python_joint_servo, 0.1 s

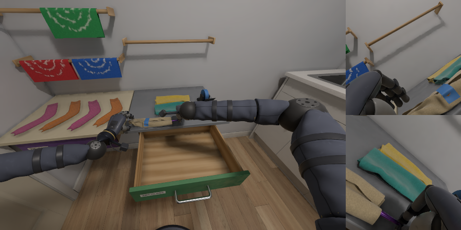R joints 95 24 -104 98 43 -66 83, 629 -39 823, 21 -1 -98, 97 10 20, 0, tips 15 39 125, 17 50 125, 6 45 63, -10 43 56, -22 42 51. L joints 80 66 -107 120 -33 -47 118, 596 226 840, 74 -19 -65, -64 11 -76, 25, tips 15 -26 124, 21 -67 126, 4 -67 125, -13 -67 121, -28 -70 109. Torso joints 535. Base. Head 0 39. Camera 136 0 1258, 78 0 -63, 0 -100 0
right.servo_j([1.666, 0.427, -1.819, 1.708, 0.754, -1.149, 1.450])
right.gripper.move(0.000)
right.move_thumb(0.015, 0.039, 0.125)
right.move_index(0.017, 0.050, 0.125)
right.move_middle(0.006, 0.045, 0.063)
right.move_ring(-0.010, 0.043, 0.056)
right.move_little(-0.022, 0.042, 0.051)
left.servo_j([1.392, 1.158, -1.875, 2.088, -0.579, -0.816, 2.059])
left.gripper.move(0.025)
left.move_thumb(0.015, -0.026, 0.124)
left.move_index(0.021, -0.067, 0.126)
left.move_middle(0.004, -0.067, 0.125)
left.move_ring(-0.013, -0.067, 0.121)
left.move_little(-0.028, -0.070, 0.109)
torso.move(0.535)
base.move(0.000, 0.000, 0.000)
head.move(-0.001, 0.681)

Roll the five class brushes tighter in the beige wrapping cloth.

right.move_thumb(0.016, 0.054, 0.120)
right.move_index(0.018, 0.039, 0.121)
right.move_ring(-0.011, 0.043, 0.055)
right.move_little(-0.021, 0.041, 0.051)
left.servo_j([1.404, 1.192, -1.876, 2.117, -0.550, -0.799, 2.038])
left.move_little(-0.028, -0.070, 0.110)
